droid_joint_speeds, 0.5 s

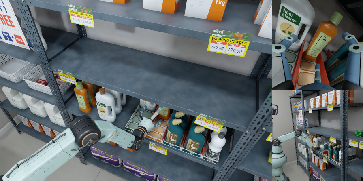R joints 31 61 82 -26 -62 105, 727 -334 142, 99 -13 2, -13 -99 3, 133, tips 0 -67 147, 67 39 146, -68 39 146. Torso joints 313. Base. Camera -35 -557 1071, 66 30 -69, 42 -91 0

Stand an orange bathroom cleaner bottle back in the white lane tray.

[-0.15, -0.26, 0.74, 0.22, -0.41, -0.27, 0.06, 0.000, 0.000, 0.000, 0.000, 0.000, 0.000, 0.000, 0.000, 0.000, 0.000, 0.000, 0.000, 0.000]
